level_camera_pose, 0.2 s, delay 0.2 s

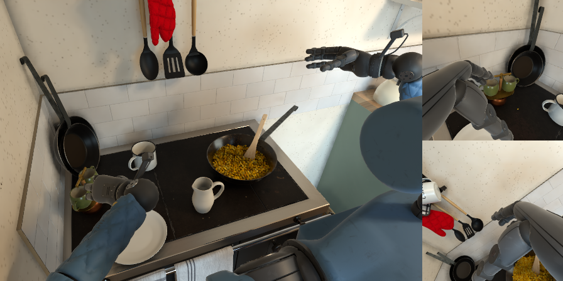R 311 311 769, -98 20 -5, -3 9 100, 96, tips 17 -13 122, 29 106 124, 6 107 125, -18 107 121. L -243 590 537, -5 75 66, 100 8 -2, 96, tips 17 13 122, 29 -106 123, 6 -107 125, -18 -107 121. Camera 803, 2 62 78, 100 -3 0
R578578442402520495497509600096t500500500i500500500m500500500r500500500 L439648384495575566600508498096t500500500i500500500m500500500r500500500

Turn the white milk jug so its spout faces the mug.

L459662389502577564599505490096
